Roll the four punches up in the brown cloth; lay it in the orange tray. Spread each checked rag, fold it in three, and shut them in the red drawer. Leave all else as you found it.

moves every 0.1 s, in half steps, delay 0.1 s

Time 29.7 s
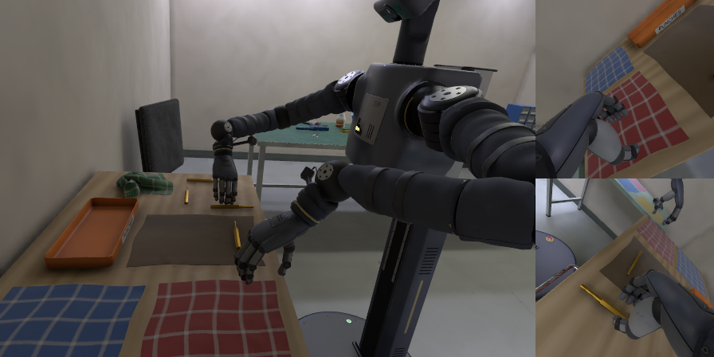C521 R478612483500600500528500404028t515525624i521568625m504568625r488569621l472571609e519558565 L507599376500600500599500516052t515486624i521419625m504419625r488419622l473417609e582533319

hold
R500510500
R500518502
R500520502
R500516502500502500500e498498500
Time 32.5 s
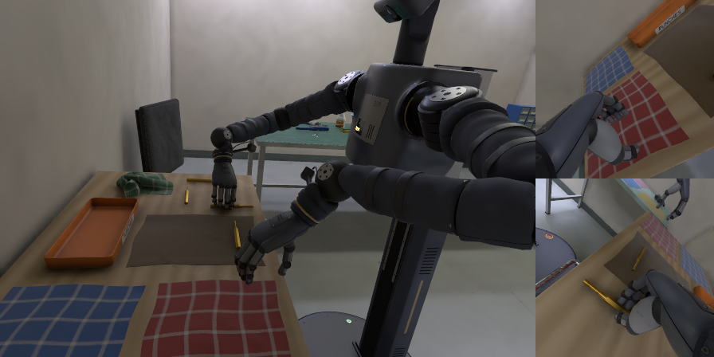C521 R478618484500600500528500404008t515534624i521557625m504556625r487554622l472554609e519559564 L507599376500600500599500516052t515486624i521419625m504419625r488419622l473417609e582533319

Ri500489496
Rr500497499
R500500500
R500494500
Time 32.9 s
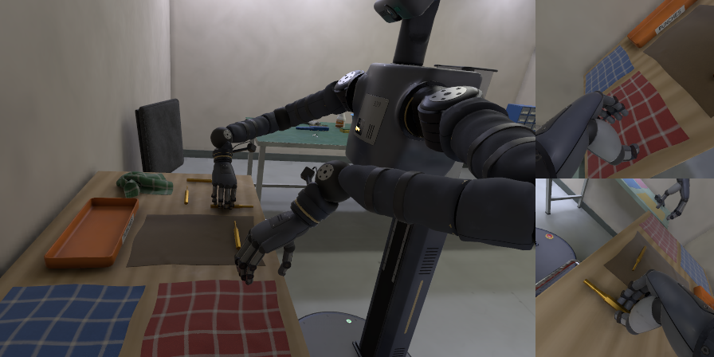C521 R478618484500600500528500404008t516533624i521557625m504556625r488553621l472554609e519559564 L507599376500600500599500516052t515486624i521419625m504419625r488419622l473417609e582533319

R500486500
R500480500500500500500
R500478500
R500474496502508500500
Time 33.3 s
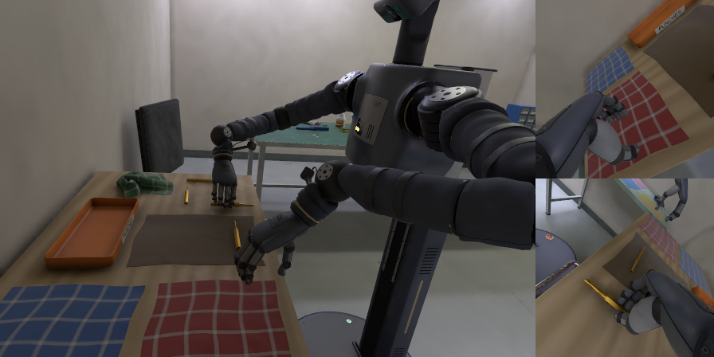C521 R477616484500600500528500404008t516533624i521557625m504556625r487553621l472553609e519559565 L507599376500600500599500516052t515486624i521419625m504419625r488419622l473417609e582533319

R500472490502516500500
R500470484504524500500
R501472478506532500500
R501478474506534500500
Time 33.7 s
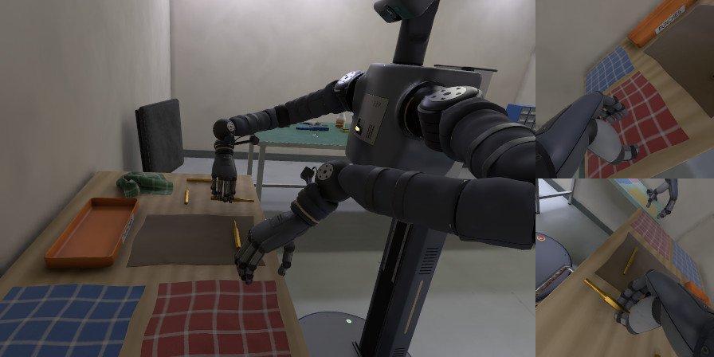C521 R477610482500600502517502401008t516533624i521557625m504556625r487553621l472553609e519556566 L507599376500600500599500516052t515486624i521419625m504419625r488419622l473417609e582533319

R501488474506534500500
R501494476506532500500
R501498476506530500500
R501498474508528498500
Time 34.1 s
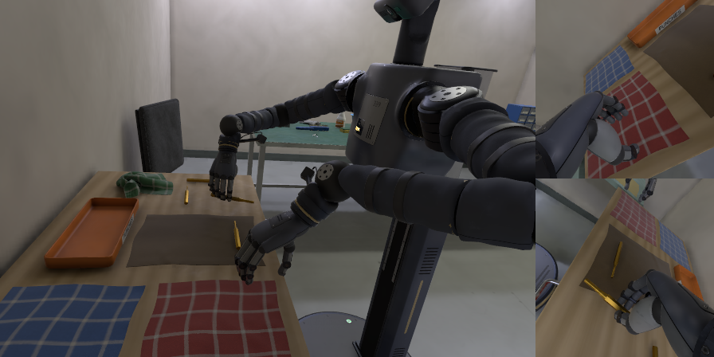C521 R478607476501600507492507401008t516534624i521557625m504556625r487553621l472553609e517556565 L507599376500600500599500516052t515486624i521419625m504419625r488419622l473417609e582533319

R503498474508528496500
R503500474508528496500t500520493m500496499
R503500472508530496500
R501498472508530496500
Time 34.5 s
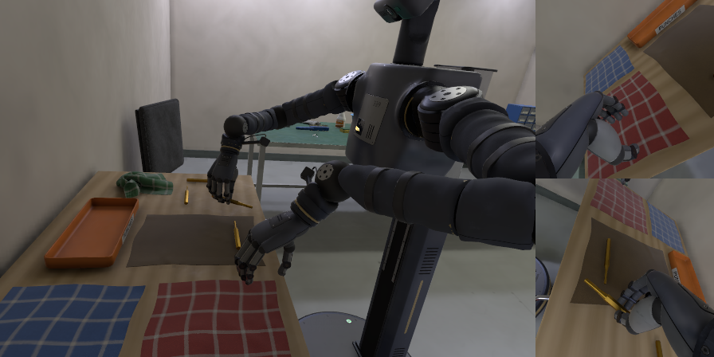C521 R478607471505599512471513405008t516534624i521557625m504556625r487553621l472553609e514558560 L507599376500600500599500516052t515486624i521419625m504419625r488419622l473417609e582533319

R501498472508528494500
R501500472508528494500
R501500470508530494500
R503500470508530492500
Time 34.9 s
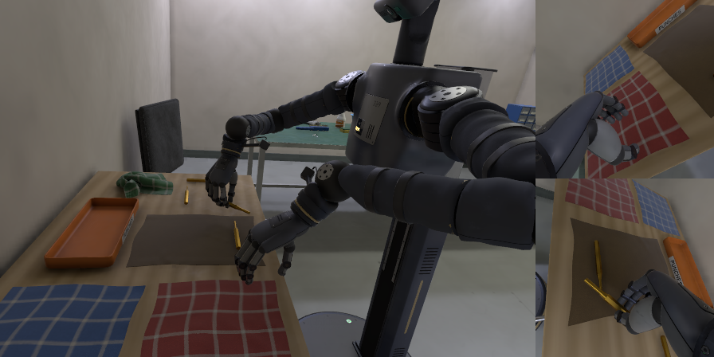C521 R478607465512598516452520415008t516534624i521558625m504556625r487553622l472553609e510560553 L507599376500600500599500516052t515486624i521419625m504419625r488419622l473417609e582533319

R503500470506528492500
R501500472506528492500
R501500472506528490500e481502460
R503498470506528490500t500519493m501495498r501497499
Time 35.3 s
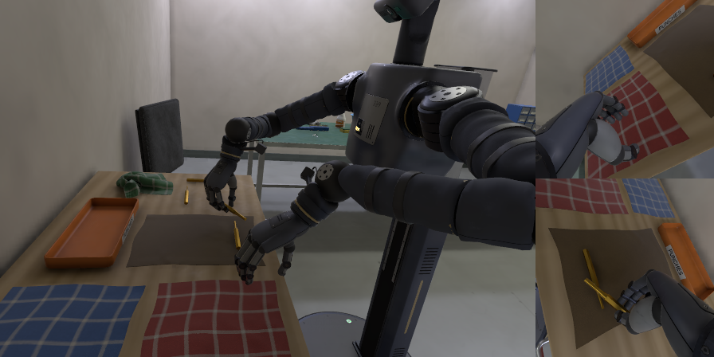C521 R479607459522596518435528429008t516534624i521558625m504556625r487553622l472553609e507563544 L507599376500600500599500516052t515486624i521419625m504419625r488419622l473417609e582533319

R503498470506526492500
R503500470506526492500
R503500472504526492500
R503498472504526492500
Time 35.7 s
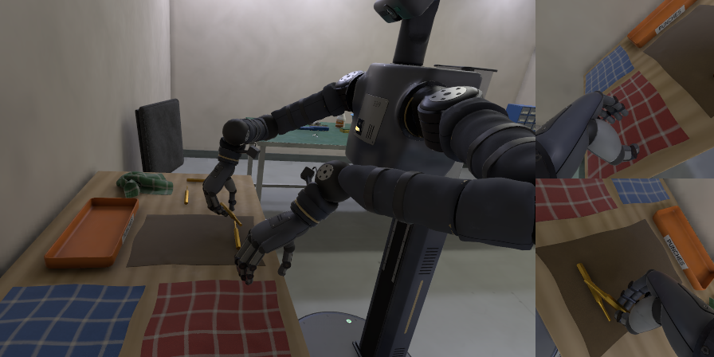C521 R480607452532593517425536445008t516534624i521558625m504556626r488553622l472553609e503564535 L507599376500600500599500516052t515486624i521419625m504419625r488419622l473417609e582533319

R503500472504526492500
R503504470504524492500
R505510472502522492500
R507520472502522492500
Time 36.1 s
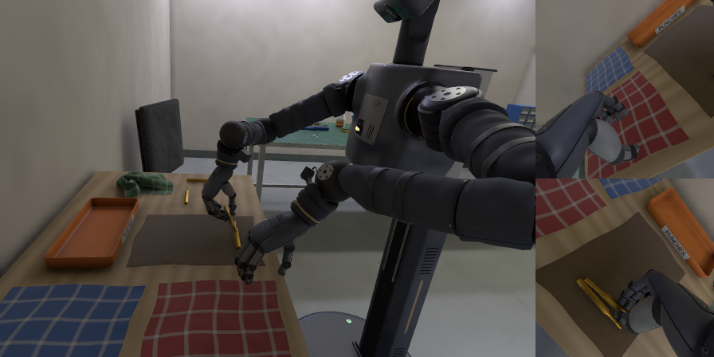C521 R481608446541591512418542462008t516534624i521558625m504556626r488553622l472553609e502565527 L507599376500600500599500516052t515486624i521419625m504419625r488419622l473417609e582533319

R507528474502522494500
R504520484
hold
R500500500500500500500
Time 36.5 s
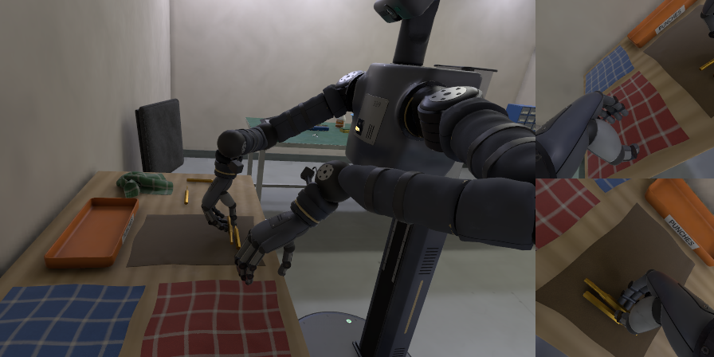C521 R482612440546588508415546474008t516534624i521558625m504556626r488553622l472553609e503568521 L507599376500600500599500516052t515486624i521419625m504419625r488419622l473417609e582533319

hold
hold
R502508500
R506516500
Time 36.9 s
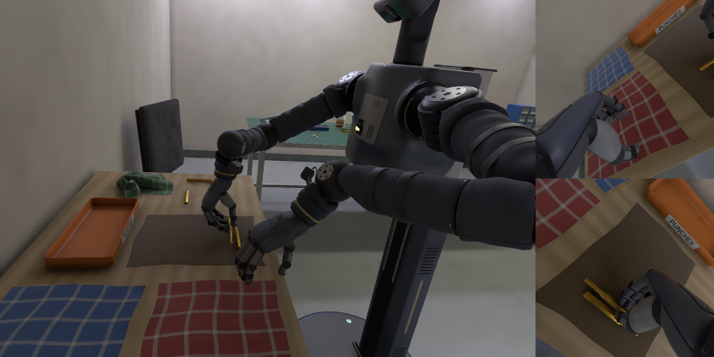C521 R482612440546588508415546474008t516534624i521558625m504556626r488553622l472553609e503568521 L507599376500600500599500516052t515486624i521419625m504419625r488419622l473417609e582533319

R506518502
R502512502
R502508500
R502506500
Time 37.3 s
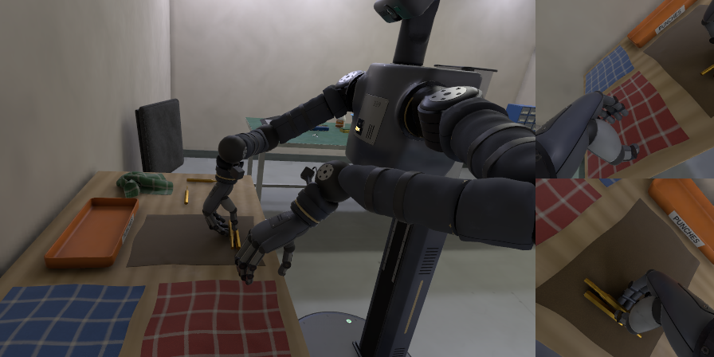C521 R483616440546588508415546474008t516534624i521558625m504556626r488553622l472553609e504570521 L507599376500600500599500516052t515486624i521419625m504419625r488419622l473417609e582533319

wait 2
Rt499519493m500494497
hold
Rt499514495i500492497m500496498
Rt500505498i500497499m500499499r500499500
R498496500t500499500i500501500m500501500r500501500l500501500
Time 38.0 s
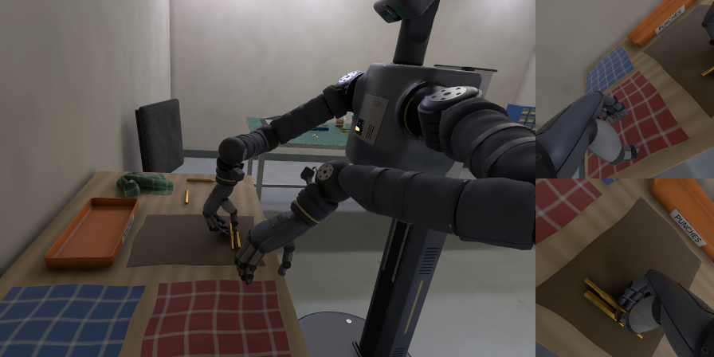C521 R483617440546588508415546474008t516534624i521558625m504556625r488553622l472553609e504570521 L507599376500600500599500516052t515486624i521419625m504419625r488419622l473417609e582533319

Rt500498500i500502500m500502500r500502500l500503500
R498496500t500497500i500503500m500504500r500504500l500504500
R500496500t500493500i500508500m500510500r500507499l499510500
R500496500t500493500i500509500m500510500r500512500l500511500
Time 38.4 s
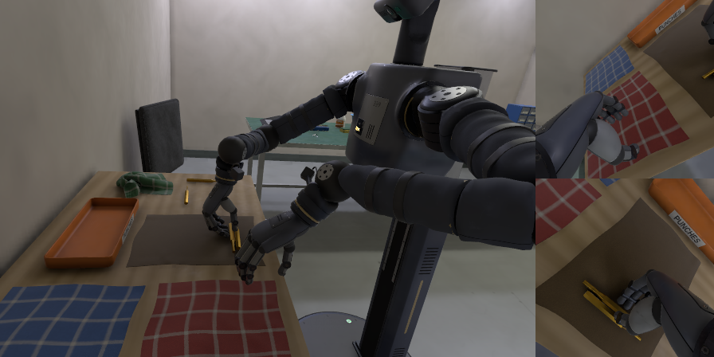C521 R483616440546588508415546474011t516532624i521559625m504557625r488554622l472555609e504570521 L507599376500600500599500516052t515486624i521419625m504419625r488419622l473417609e582533319

Rr500511500
Rr500509500l501508500
R500500500
Rt499500500
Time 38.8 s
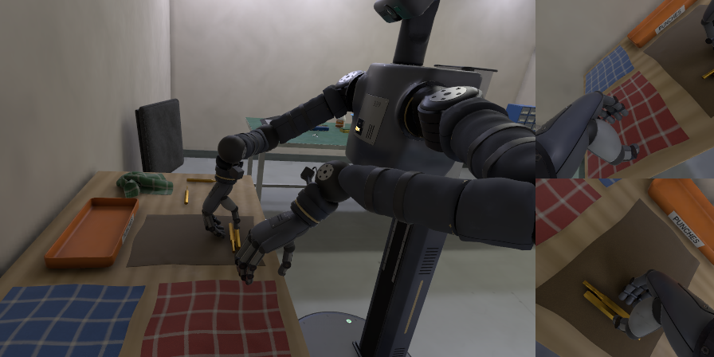C521 R483616440546588508415546474028t516525624i521568625m504568625r488566622l472566609e504570521 L507599376500600500599500516052t515486624i521419625m504419625r488419622l473417609e582533319

R500496500
R498482500
R496470500
R492468502
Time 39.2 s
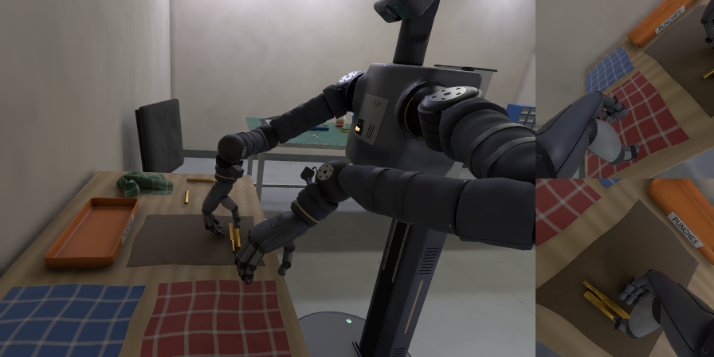C521 R483615440546588508415546474028t515525624i521568625m504568625r488569621l473571609e503569521 L507599376500600500599500516052t515486624i521419625m504419625r488419622l473417609e582533319

R488472506
R480476517500500504500e492482516
R473480531498500508500e493482532
R465482549498500512500
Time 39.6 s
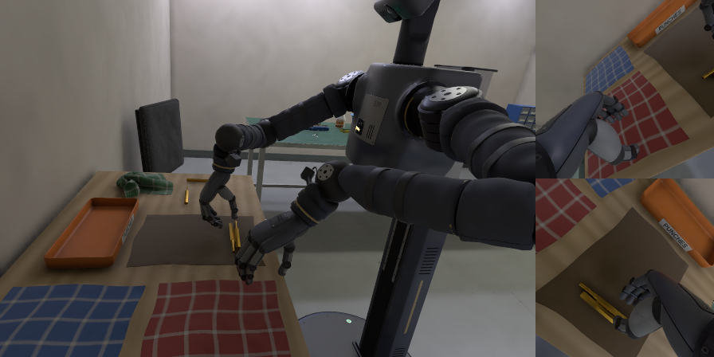C521 R480608442545589508415545474028t515525624i521568625m504568625r488569621l473571609e501566522 L507599376500600500599500516052t515486624i521419625m504419625r488419622l473417609e582533319

R458484565498500514500
R452486577496500518500 L500498500
R448490583496498520500
R448492583496498520500
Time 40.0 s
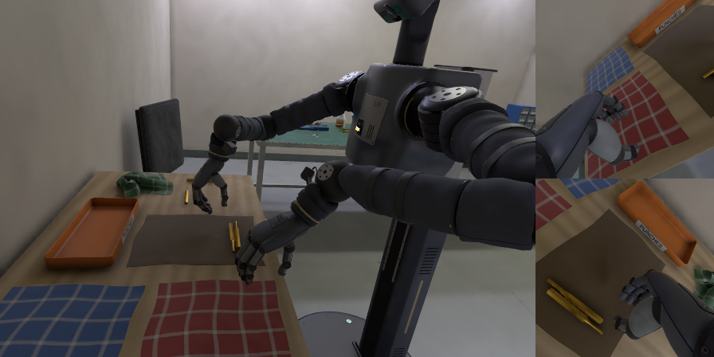C521 R470604455535594505410535473028t515525624i521568625m504568625r488569621l473571609e503563535 L507599376500600500599500516052t515486624i521419625m504419625r488419622l473417609e582533319

R448494581496500520500
R448496577498500518500
R452500575498498518500e525482555
R450504575498498518500e529482555
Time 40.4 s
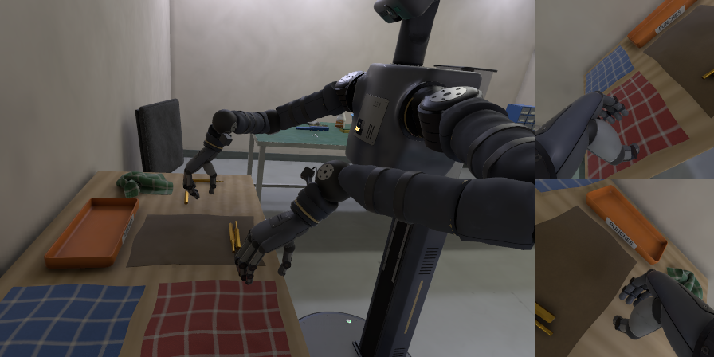C521 R460603471522597503407522471028t515525624i521568625m504568625r488569621l473571609e508560550 L507599376500600500599500516052t515486624i521419625m504419625r488419622l473417609e582533319

R448508577498498518500e529486549
R450512573498498518500e529490543
R456516565498498516500
R467516547498500512500
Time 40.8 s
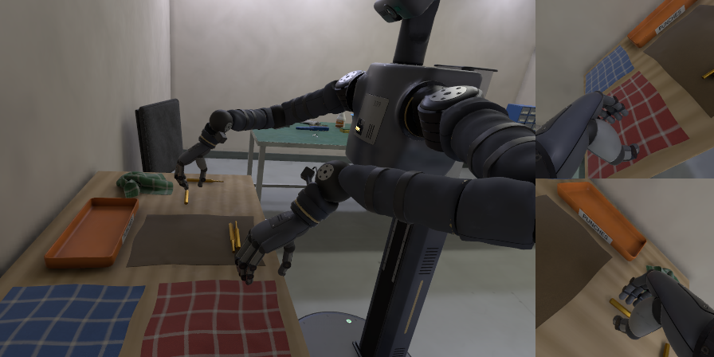C521 R447605489508600501405508469028t515525624i521568625m504568625r488569621l473571609e514557561 L507599376500600500599500516052t515486624i521419625m504419625r488419622l473417609e582533319

R479520531500500508500
R488528520500500506500
R492534512
R498524504
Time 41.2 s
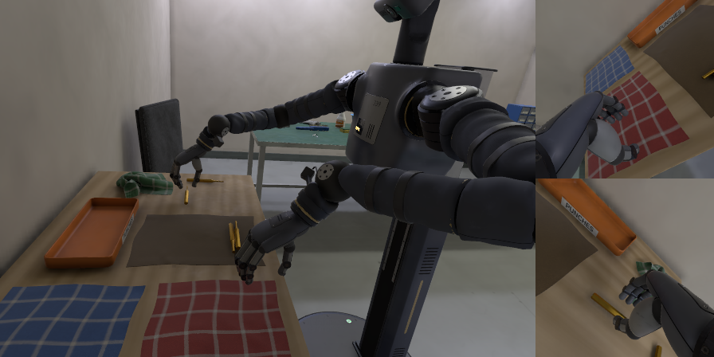C521 R441610497501600500405501469028t515525624i521568625m504568625r488569621l473571609e518557564 L507599376500600500599500516052t515486624i521419625m504419625r488419622l473417609e582533319

R500508500
hold
hold
R500508498
R500518498
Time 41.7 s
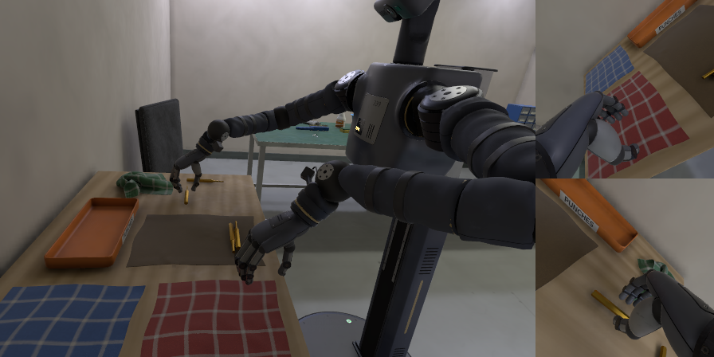C521 R441613497500600500405500469028t515525624i521568625m504568625r488569621l473571609e518558564 L507599376500600500599500516052t515486624i521419625m504419625r488419622l473417609e582533319

R500518498
R500514500
R500512500
R500512500
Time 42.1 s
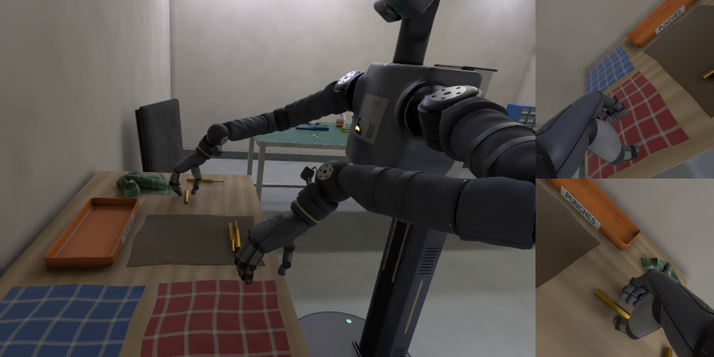C521 R440616497501600500405501469028t515525624i521568625m504568625r488569621l473571609e519560563 L507599376500600500599500516052t515486624i521419625m504419625r488419622l473417609e582533319

R500508500
R500506500
hold
hold
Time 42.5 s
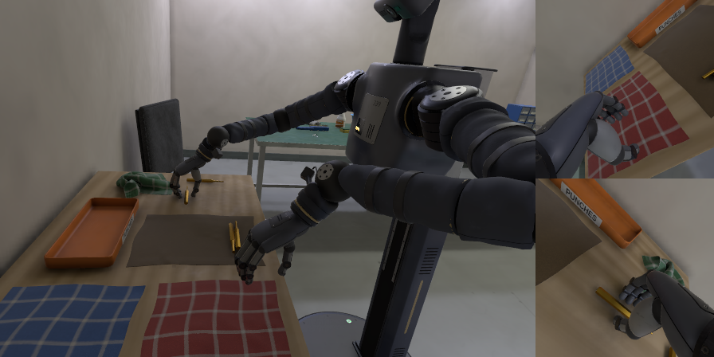C521 R440618497500600500405500469028t515525624i521568625m504568625r488569621l473571609e519561563 L507599376500600500599500516052t515486624i521419625m504419625r488419622l473417609e582533319

Rt500503500i500496500m500496500r500497500l500496500
Rt500504500i500495500m500495500r500496500l500495500
Rt500504500m500495500r500496500l500495500
R502502500500500500500t500503501i500494500m500495500r500496500l500495500
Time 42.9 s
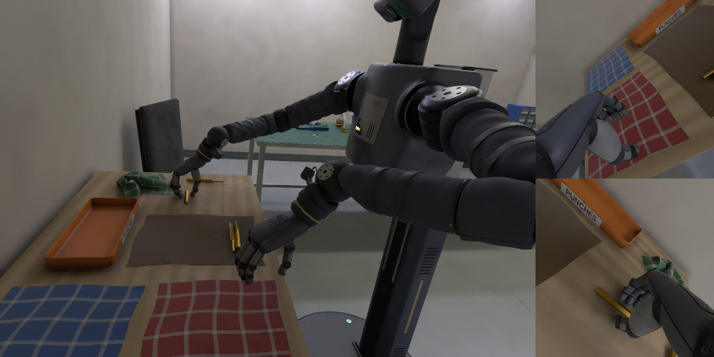C521 R440618497500600500405500469022t515528624i521565626m504564625r488566621l472567609e519561563 L507599376500600500599500516052t515486624i521419625m504419625r488419622l473417609e582533319

Rt500503500i500494500m500495500r500496500l500495500
Rt500504500i500494500m500495500r500496500l500495500
Rt500505500i500494500m500495500r500496500l500495500
Rt500504500i500493500m500495500r500496500l500495500
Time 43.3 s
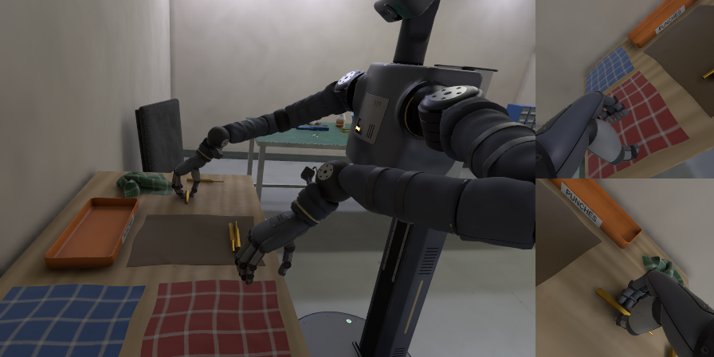C521 R441618497500600500405500469013t515531624i521560626m504558625r488561621l472561609e519561563 L507599376500600500599500516052t515486624i521419625m504419625r488419622l473417609e582533319

Rt500499500i500496499m500494500r500496500l500495500
Rt501508498i499495498m500498499r500492500l500495500
Rt502517494i499492496m500498497
Rt503525491i499490496m500497497
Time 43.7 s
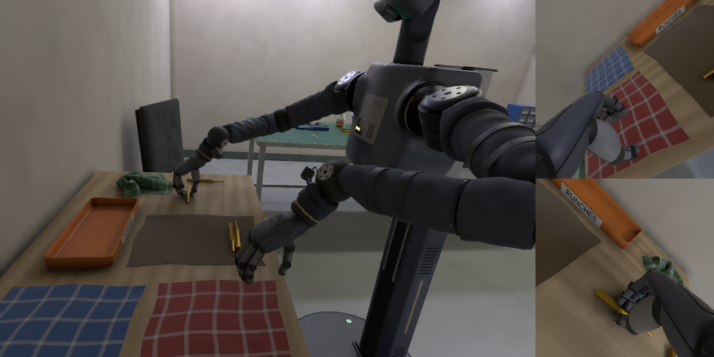C521 R440618497500600500405500469010t515531625i521557626m504555626r488557621l472555609e519561563 L507599376500600500599500516052t515486624i521419625m504419625r488419622l473417609e582533319

Rt502523492
Ri499488496m500495498r500497499l500499500
hold
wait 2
R498496500
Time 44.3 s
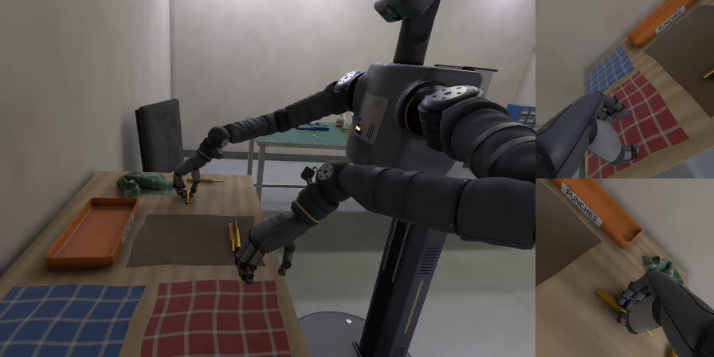C521 R441618497500600500405500469008t515534624i521557626m504556625r487553622l472553609e519561563 L507599376500600500599500516052t515486624i521419625m504419625r488419622l473417609e582533319

R498488500
R498480500
R502474498
R510466486500500496500
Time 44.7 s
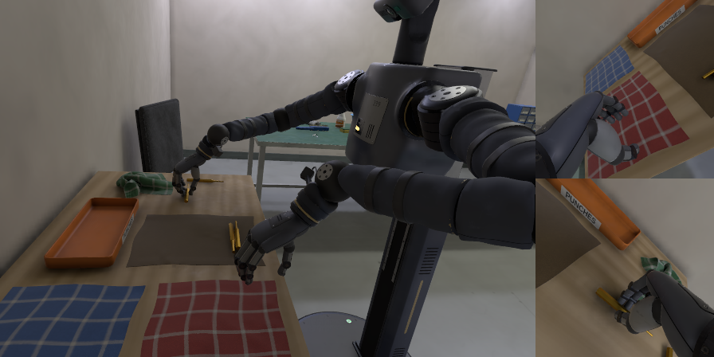C521 R441616497500600500405500469008t515534624i521558626m504556625r487553622l472553609e519560563 L507599376500600500599500516052t515486624i521419625m504419625r488419622l473417609e582533319

R521460469500500492500t501521492r501496498
R529466453502500488500
R535474443502500486500e473496473
R542486433502500484500
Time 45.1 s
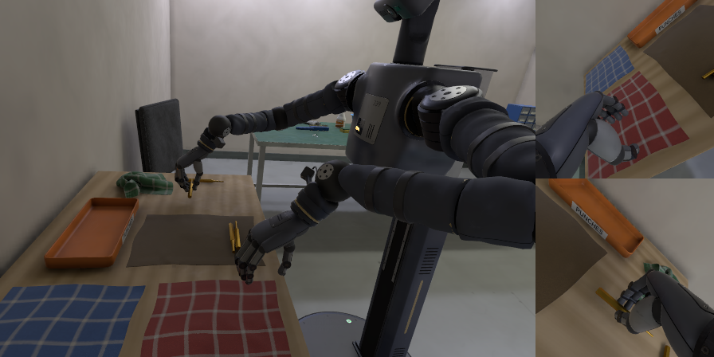C521 R445609491506600501405505469008t515534624i521558626m504556625r488552621l472553609e516559561 L507599376500600500599500516052t515486624i521419625m504419625r488419622l473417609e582533319

R544494427502500484500i499487495r500498499
R548500419502502482500
R550500413502502480500
R552502409502502480500
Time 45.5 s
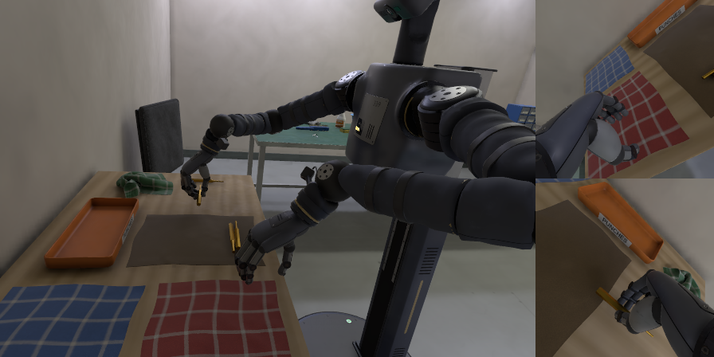C521 R455607475518598502406518470008t515534624i520558626m504556625r488553621l472553609e510561552 L507599376500600500599500516052t515486624i521419625m504419625r488419622l473417609e582533319

R552502407504502480500e470510423
R550500411504502480500e472508421
R548500417502502482500e478508423
R544502427502502484500
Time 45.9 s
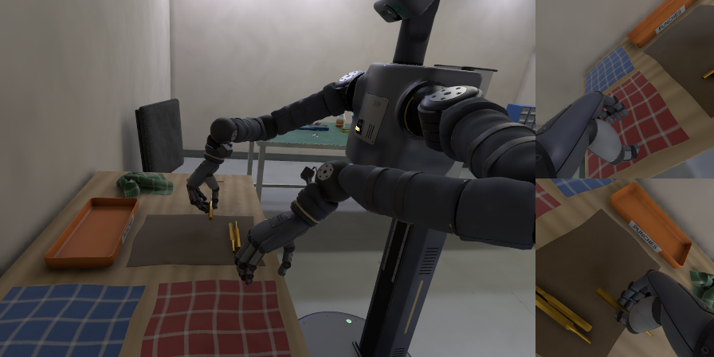C521 R468608453534594505410534472008t515534624i520558626m504556625r488553621l472553609e503564535 L507599376500600500599500516052t515486624i521419625m504419625r488419622l473417609e582533319

R538502439502500486500
R533508451502500488500t500520492
R527514463502500490500
R521524471502500494500
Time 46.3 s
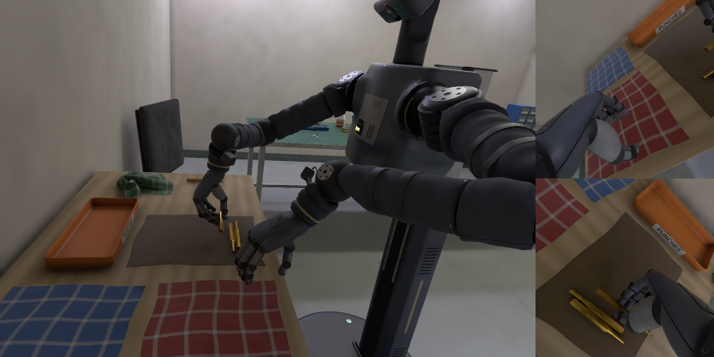C521 R476608442543590506414543474008t515534624i520558626m504556625r488553621l472553609e501566522 L507599376500600500599500516052t515486624i521419625m504419625r488419622l473417609e582533319

R517528478502500496500
R510518488500500496500
hold
R500500500
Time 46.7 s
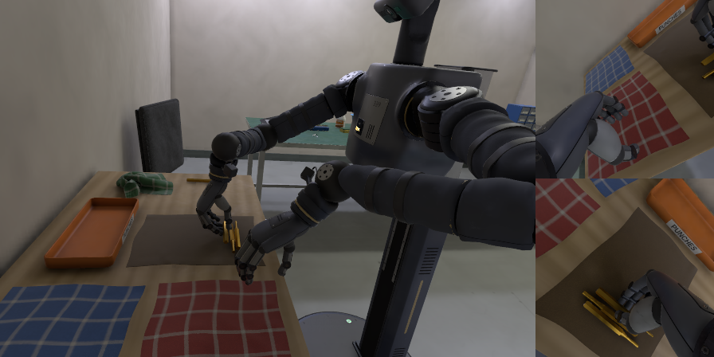C521 R480613437547588508416547474008t515534624i520558626m504556625r488553621l472553609e502568517 L507599376500600500599500516052t515486624i521419625m504419625r488419622l473417609e582533319

hold
R500500500
R502506500
R502512500
R502512502
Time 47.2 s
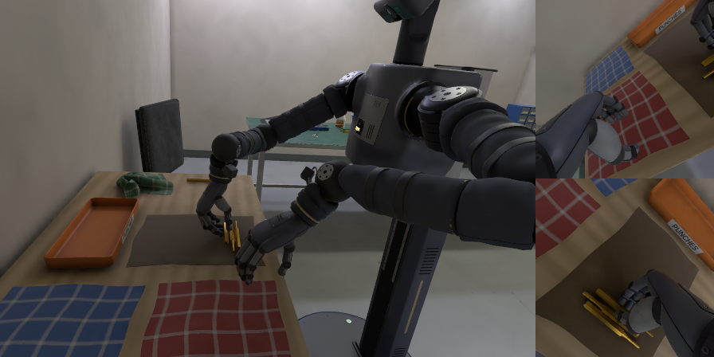C521 R480614437547588507416547474008t515534624i520558626m504556625r488553621l472553609e502568517 L507599376500600500599500516052t515486624i521419625m504419625r488419622l473417609e582533319

R502510502t499520493
R502508500
R502506500
hold
